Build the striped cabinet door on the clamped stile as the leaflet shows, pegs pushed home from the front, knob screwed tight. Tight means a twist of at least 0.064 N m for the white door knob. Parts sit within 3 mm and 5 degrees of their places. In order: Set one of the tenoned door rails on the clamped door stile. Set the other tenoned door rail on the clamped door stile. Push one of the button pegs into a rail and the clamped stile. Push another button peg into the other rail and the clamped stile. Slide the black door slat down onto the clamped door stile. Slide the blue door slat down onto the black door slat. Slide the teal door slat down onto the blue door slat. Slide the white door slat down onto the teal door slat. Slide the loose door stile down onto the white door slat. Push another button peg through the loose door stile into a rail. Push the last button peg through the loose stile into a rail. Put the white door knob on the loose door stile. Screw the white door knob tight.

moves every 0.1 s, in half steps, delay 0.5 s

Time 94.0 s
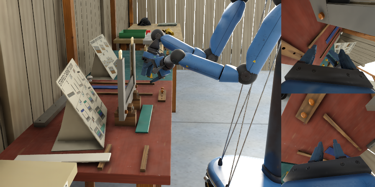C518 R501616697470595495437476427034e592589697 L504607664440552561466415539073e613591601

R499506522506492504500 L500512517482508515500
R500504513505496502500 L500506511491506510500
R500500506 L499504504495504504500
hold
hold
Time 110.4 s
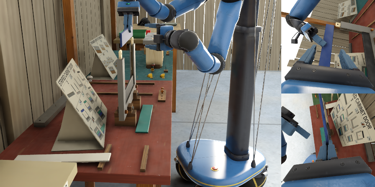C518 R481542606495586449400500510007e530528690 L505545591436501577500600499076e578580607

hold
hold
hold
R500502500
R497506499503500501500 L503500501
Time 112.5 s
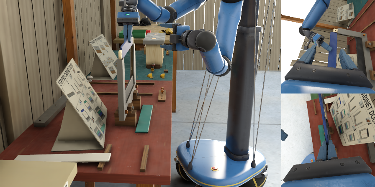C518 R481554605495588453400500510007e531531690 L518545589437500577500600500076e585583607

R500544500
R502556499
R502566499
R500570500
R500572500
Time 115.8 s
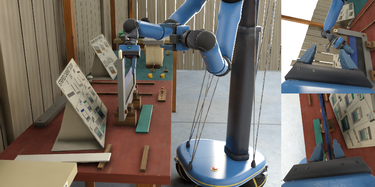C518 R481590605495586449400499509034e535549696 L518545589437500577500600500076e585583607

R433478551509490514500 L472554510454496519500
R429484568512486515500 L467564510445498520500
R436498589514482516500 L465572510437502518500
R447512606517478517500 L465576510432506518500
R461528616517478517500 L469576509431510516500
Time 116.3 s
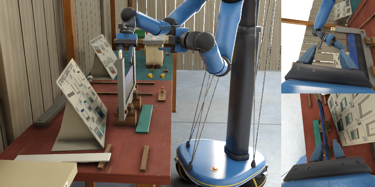C518 R476577610493587451400495507034e532546697 L516549590436505576495599489076e585583609

R472532616514478516500 L472574506430514512500
R477534614514478516500 L478574504429518509500
R478530612515480518500 L482570504432522505500
R477528608516480520500 L486568503433526503500
R476526604516482520500 L487566500434530498500
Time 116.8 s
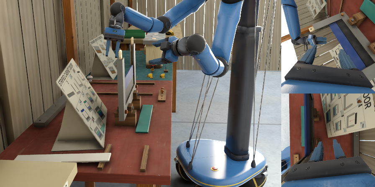C518 R459575631486591460402481491034e525546704 L507567593433531567477578441073e583586614

R474526605516482520500 L491562499435532491500
R476526604513482519500 L493556498436532489500
R479526603515482518500 L497552497440534486500
R481526602515482518500 L501548496440536481500
R483526600515482518500 L502544495441538479500
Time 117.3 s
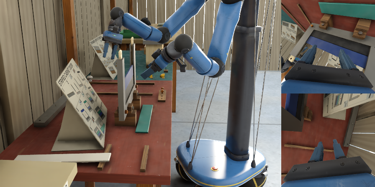C518 R452583663478593469411468468034e527562719 L501587594440563549457525413073e581587620

R484526599515482518500 L505540496443538476500
R484522597515484518500 L507538495444538473500
R482520598515486518500 L509534495445538471500
R482520598516484520500 L506532494446538468500
R481520596516484520500 L502532495448536468500
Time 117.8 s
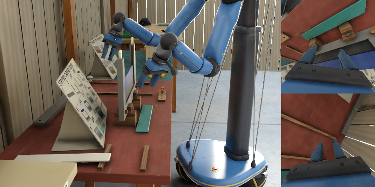C518 R446590691466591477425459448034e531574733 L500603593460590519430483431073e577588627

R483518589513486519500 L498528494453534470500
R488516581512488517500 L496524495457530475500
R493514564511490513500 L495518498465524479500
R497510550510492509500 L496512499472520482500
R498506535507496508500 L496506499481514490500
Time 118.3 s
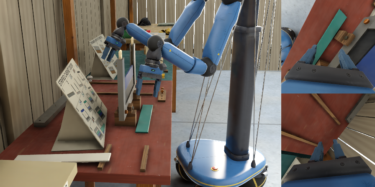C518 R442597719453587484442456431034e539582745 L501613592484596479406478474073e576590636

R499504520504498505500 L498504501489508493500
R499502509
hold
hold
L500500500
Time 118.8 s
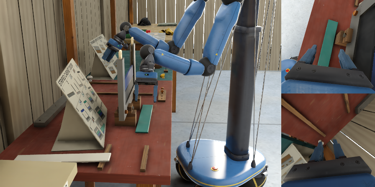C518 R439601739443581487457457421034e545586753 L500619591495585447400497505073e577591643

hold
L500508500
L499518503
L500532506500502500500
L499544509
L499546509
L499540504
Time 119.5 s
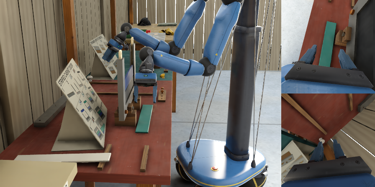C518 R439602742442580488458458420034e546587754 L499620591495582443400500509073e577592644

L500536500
L499532498
L501524497
L501516497
L500508500
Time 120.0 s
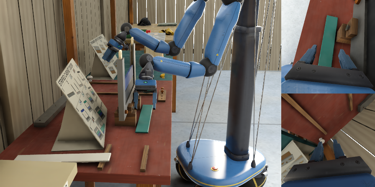C518 R439602742442580488458458420034e546587754 L499629592495582443400500509073e579592645

hold
hold
L500500500498500501460
L500500500498500501460
L502500499500500500460
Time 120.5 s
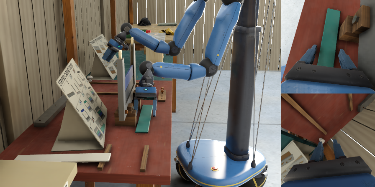C518 R439602742442580488458458420034e546587754 L499637592495582443400500509073e580593645

L502498499500500500460
L500500500500500500460
L500500500500500500490
L500498500500500500490
L501490502500500500490
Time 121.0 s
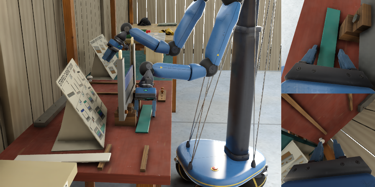C518 R439602742442580488458458420034e546587754 L499637592494582442400500509062e580593645

L501480502
L501462504
L500446506
L501440508
L500442506
L499456504
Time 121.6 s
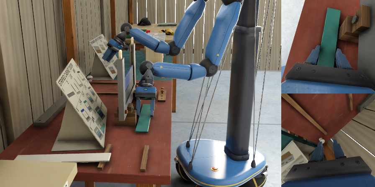C518 R439602742442580488458458420034e546587754 L499636592494582443400500510052e580593645

L501474502
L501488502
hold
hold
hold
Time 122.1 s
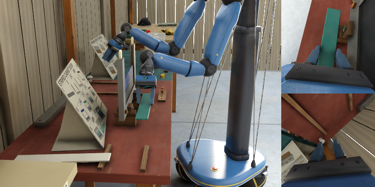C518 R439602742442580488458458420034e546587754 L499622594494582443400500510052e579592645

R502496493497500499500 L502496499505498502500
R505492483497502497500 L503494501509496507500
R508484468494504494500 L504488501517492513500
R511478454488506491503 L507482502525486517500
R516468437483508489500 L506470506535482526500
R520462420479510484500 L507460508543478531500
